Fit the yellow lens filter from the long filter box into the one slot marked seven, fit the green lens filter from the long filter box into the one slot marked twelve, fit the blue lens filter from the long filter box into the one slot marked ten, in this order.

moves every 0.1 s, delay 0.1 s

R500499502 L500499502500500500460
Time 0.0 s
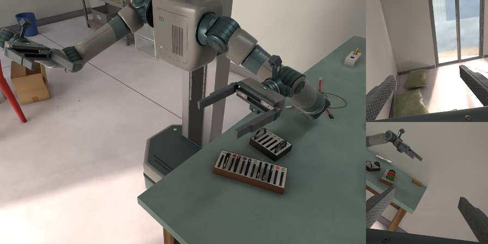C537 R400600455579507439446460426128e370645561 L520602390417507444444499583128e625648475

L501500503499501497460
L503503504499501493460
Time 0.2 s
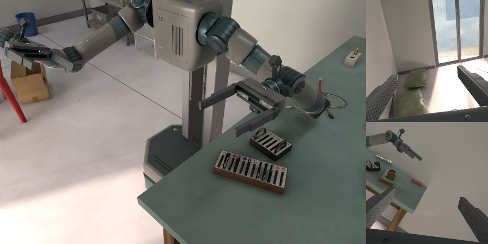C537 R400600455579507439446460426128e370645561 L520602390417507444444499583104e625648475

L505506506498502487489
R500499501 L507509507498503482500
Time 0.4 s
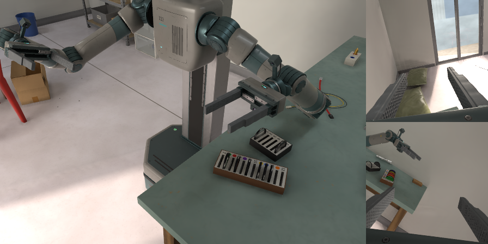C537 R400600455579507439446460426128e370645561 L521603390417510445444501583078e626647475

L509511508497504478500
L510512509497505476500
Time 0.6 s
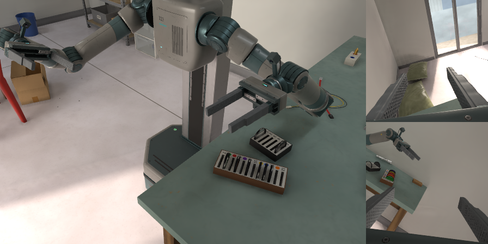C537 R400600455579507439446460426128e370645561 L522605391418518446446508584078e627645474

L511513509497505475500
L512513509497505474500
